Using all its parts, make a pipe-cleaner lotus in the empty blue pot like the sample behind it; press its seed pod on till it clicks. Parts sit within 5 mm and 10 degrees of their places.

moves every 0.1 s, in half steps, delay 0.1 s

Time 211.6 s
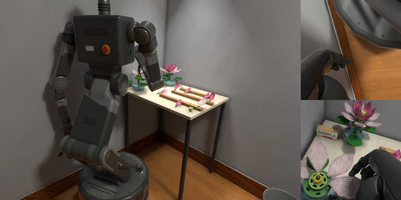C521 R489581616481594529584500554027t515517624i515574625m507545562r490543556l478542551e512578532 L361709510466574441475433430096t515512623i521394624m504394625r487393622l472396602e365579522

hold
hold
R499506506
R499510508501500502500e504500499
R498512507
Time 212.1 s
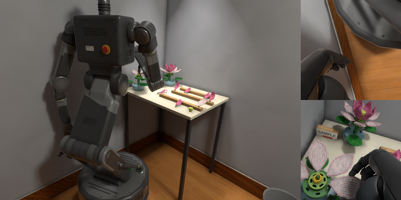C521 R489582616481594529584500554027t515517624i515574625m507545562r490543556l478542551e512578531 L361709510466574441475433430096t515512623i521394624m504394625r487393622l472396602e365579522

R502510503
R503508500
hold
R500502500
R500502500
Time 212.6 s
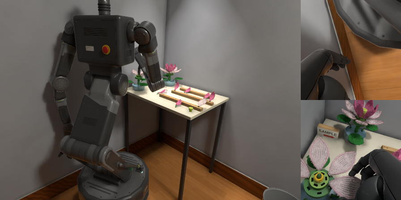C521 R489584616481594529584500554027t515517624i515574625m507545562r490543556l478542551e513579531 L361709510466574441475433430096t515512623i521394624m504394625r487393622l472396602e365579522

R501504502
hold
hold
hold
R501506502
R501510502503500500500
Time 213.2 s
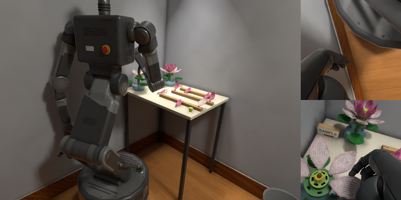C521 R489584616481594529584500554027t515517624i515574625m507545562r490543556l478542551e513579530 L361709510466574441475433430096t515512623i521394624m504394625r487393622l472396602e365579522

R503512500
R503510500504500502500
hold
hold
hold
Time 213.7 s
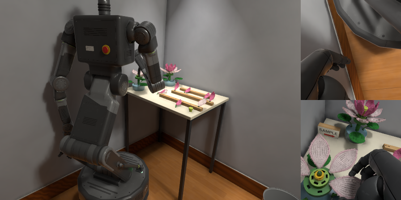C521 R489587616480593531584500554027t515517624i515574625m507545562r490543556l478542551e513580528 L361709510466574441475433430096t515512623i521394624m504394625r487393622l472396602e365579522

Rt501508499i501493499
Rt501500500i500499500
Rt500499500i500501500
Rt500498500i500501500
Rt500498500i500502500
Rt500498500i500503500
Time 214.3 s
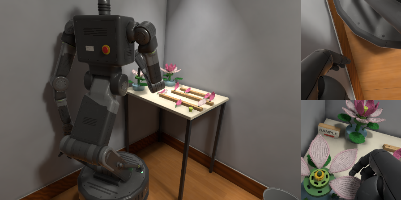C521 R489586616480593531584500554031t515515624i515575625m507545562r490543556l478542551e513580528 L361709510466574441475433430096t515512623i521394624m504394625r487393622l472396602e365579522

Rt500494500i500508500m500499504r500499504l500499503
Rt500496500m500498507
Rm500499508r500498507l501498506
Rm500499507l500499503
R503492498m500500505r500500503
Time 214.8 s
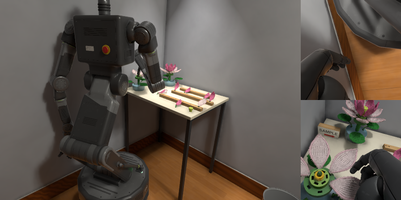C521 R489586616480593531584500554038t515510624i515583625m507543569r490542560l478540554e513580528 L361709510466574441475433430096t515512623i521394624m504394625r487393622l472396602e365579522

R507476492r500500502l500500502
R518464484498502501500r500500502
R532466476498504501500m500500501
R548476464499510498500r500500502l501500502
R564484449499518498500r500499501e533500468
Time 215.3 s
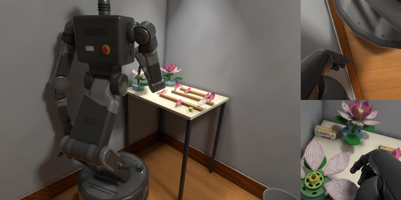C521 R492581613480593531585500553039t515509624i515584625m507543574r490541565l478539558e514579528 L361709510466574441475433430096t515512623i521394624m504394625r487393622l472396602e365579522

R577492442497524500500
R588498444496530498500
R593502450494534499500
R594504459494536499500
R594508462494538499500e527496470
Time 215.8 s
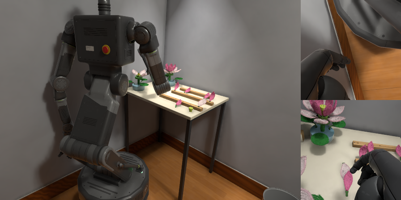C521 R511579600488594533594500533039t515509624i515584625m507543574r490540566l479539559e522580518 L361709510466574441476433430096t515512623i521394624m504394625r487393622l472396602e365579522

R596508461495538496500
R593510455494538499500e512500466
R591510449494538499500e488510464
R589510443494538499500e474514465
R586510438494536499500e474514465
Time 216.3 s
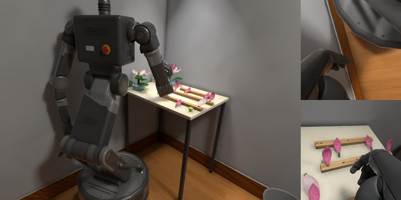C521 R535581588499595531600501501039t515510624i515584625m507543574r490540566l479539559e525580510 L361709510466574441476433430096t515512623i521394624m504394625r487393622l472396602e365579522

R582512436494536499500e479510466
R580512430494536499500e485506464
R576512428497534500500e487506462
R571512424497532500500e468510471
R565514421496532501500e450514480
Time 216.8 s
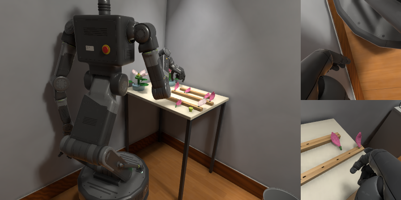C521 R556584570507596527596501470039t515510624i515584625m507543574r490540566l479539559e520582501 L361709510466574441476433430096t515512623i521394624m504394625r487393622l472396602e365579522

R561516414496532501500e459510479
R557518412496532501500e480502467
R555520411496532501500
R557520417496530501500
R567524422496530501500
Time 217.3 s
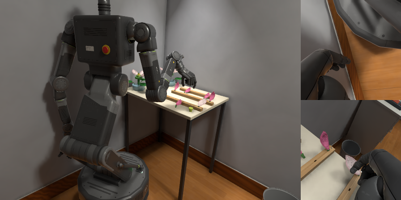C521 R572588548513597521584501446039t515510624i515584625m507543574r490540566l479539559e513584494 L361709510466574441476433430096t515512623i521394624m504394625r487393622l472396602e365579522

R569526435496526501500
R564530449496522501500e515494484
R551532464497516500500
R533532480500510500500
R517526492500506500500
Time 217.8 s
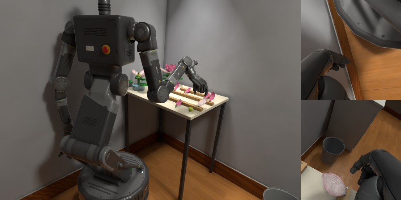C521 R588595532515598516571500429039t515510624i515584625m507543574r490540566l479539559e515582490 L361709510466574441476433430096t515512623i521394624m504394625r487393622l472396602e365579522

R506512501
hold
hold
hold
hold
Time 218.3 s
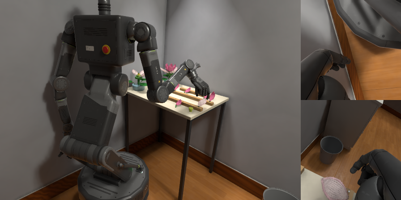C521 R590599531516598515569500427039t515510624i515584625m507543574r490540566l479539559e515583490 L361709510466574441476433430096t515512623i521394624m504394625r487393622l472396602e365579522

hold
hold
R497498502
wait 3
R504512505
R509524508
R511536512
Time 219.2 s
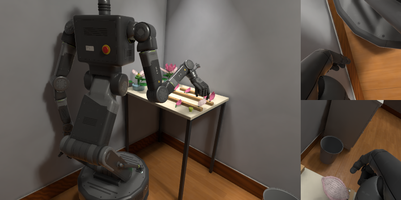C521 R590600531516598515569500428039t515510624i515584625m507543574r490540566l479539559e514583490 L361709510466574441476433430096t515512623i521394624m504394625r487393622l472396602e365579522

R511540512
R507538510
R505530506
R502516503
hold
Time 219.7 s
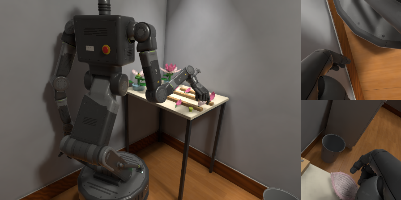C521 R592609533516598515569500427039t515510624i515584625m507543574r490540566l479539559e513583491 L361709510466574441476433430096t515512623i521394624m504394625r487393622l472396602e365579522

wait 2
R500500503t500505500i500495500
hold
Ri500495500
Rt500504500i500495500
Ri500495500
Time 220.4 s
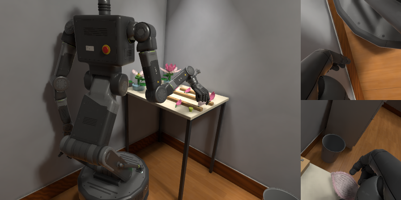C521 R592610533516598515569500427032t515514624i515579625m507543574r490540566l479539559e512583491 L361709510466574441476433430096t515512623i521394624m504394625r487393622l472396602e365579522

Rt500504500i500495500
Rt500499500i500499500
Rt500506499i500495499m500500499
Rt500511498i501489498m500500497r500500497l500500497
Rt501515498i502486498
R501496502i502487498m500500497r500500497
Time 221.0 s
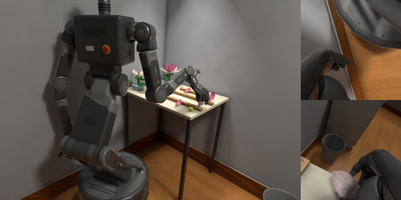C521 R592610533516598515569500427027t515517624i515575625m507543572r490540564l479539558e512583491 L361709510466574441476433430096t515512623i521394624m504394625r487393622l472396602e365579522

R501492502t501515498i502485498m500500497r500500497l501501498
R501482502m500500497r500500497l501501498e509498496
R500470503m500500497l501501498e512498496
R498452504499496498500m500500497r500500497l500500498e516496495
R496430511499486498500e522494496
